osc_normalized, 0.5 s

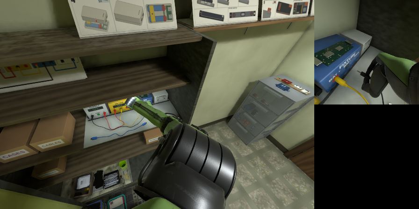R 446 -566 984, 26 -12 -96, -58 -81 -6, 0, tips 18 35 106, 19 56 108, 7 45 63, -10 43 56. Base. Head -63 45. Camera 87 -72 1649, 33 -63 -71, -89 -46 0

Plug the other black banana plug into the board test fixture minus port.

[0.146, -0.135, -0.042, 0.048, -0.049, -0.022, 1.00, 0.000, 0.000, 0.000, 0.000, 0.000, 0.000, 0.000, 0.000, 0.000, 0.000, 0.000, 0.000, 0.000, 0.000, 0.000, 0.000, 0.000]
